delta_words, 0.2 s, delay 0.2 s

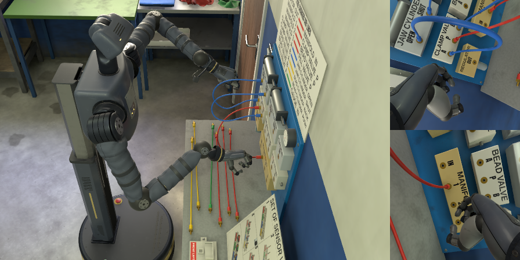R 233 1254 1087, 55 75 -36, 79 -34 51, 10, tips 17 29 106, 18 65 108, 7 44 75, -10 41 66, -22 40 59. L 202 1163 1534, 46 86 20, -74 26 62, 10, tips 18 -29 106, 17 -65 108, 6 -43 74, -10 -40 66, -21 -39 59. Base. Camera 2197, 1 68 73, 100 -1 0

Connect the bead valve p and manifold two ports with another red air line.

R left 14 down 35 near 55 tipnear 4 cw 13 tipleft 7 open 1t500499501i500500500m500500500r500500499l500500499 L left 21 down 86 near 8 tipaway 8 ccw 15 tipleft 4t500501500i500500500m500500500r500500500l500500500 B500500500
